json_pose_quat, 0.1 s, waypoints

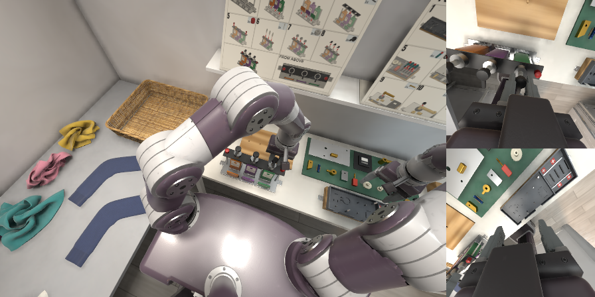R 376 -394 215, 0 1 -100, -53 -85 -1, 74. L 375 -49 192, 1 1 -100, 1 -100 -1, 23. Base. Camera 4 23 819, 47 19 -86, 36 -93 0
{"right": {"position": [0.376, -0.394, 0.215], "rotation": [0.004, -0.961, 0.278, -0.001], "gripper": 0.074}, "left": {"position": [0.375, -0.049, 0.192], "rotation": [0.004, -1.000, -0.003, -0.003], "gripper": 0.023}, "base": [0.000, 0.000, 0.000]}

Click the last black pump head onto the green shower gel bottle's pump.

{"right": {"position": [0.375, -0.394, 0.216], "rotation": [0.003, -0.961, 0.278, -0.002]}, "left": {"position": [0.374, -0.049, 0.183], "rotation": [-0.001, -1.000, -0.003, -0.004], "gripper": 0.012}, "base": [0.000, 0.001, 0.000]}
